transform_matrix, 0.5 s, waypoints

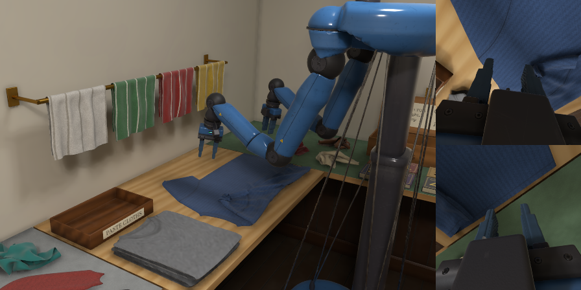R 499 -301 173, 14 0 -99, 90 -41 12, 36. L 542 176 182, 17 0 -99, -83 -54 -14, 44. Base. Camera -316 1478 769, 50 -80 -33, -85 -53 2
right matrix: 0.404 0.904 0.136 0.499 0.913 -0.408 0.001 -0.301 0.057 0.124 -0.991 0.173; gripper: 0.036
left matrix: 0.530 -0.831 0.169 0.542 -0.843 -0.538 0.002 0.176 0.089 -0.143 -0.986 0.182; gripper: 0.044
base: 0.000 0.000 0.000

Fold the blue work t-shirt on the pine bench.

right matrix: 0.042 0.989 0.141 0.568 0.999 -0.042 0.000 -0.317 0.006 0.141 -0.990 0.182
left matrix: 0.164 -0.964 0.209 0.590 -0.986 -0.168 -0.001 0.177 0.036 -0.206 -0.978 0.197
